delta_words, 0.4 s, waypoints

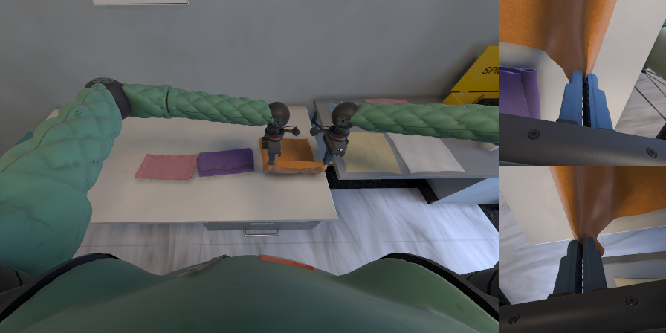R 317 614 433, -1 98 -19, 1 19 98, 4. L 89 614 433, 0 98 -20, 0 -20 -98, 4. Base. Head 0 56. Camera 1579, 0 83 55, 100 0 0

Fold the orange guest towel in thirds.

R down 26 near 28 tipnear 4 close 4 L down 26 near 28 tipnear 3 close 4 B500500500 E503499
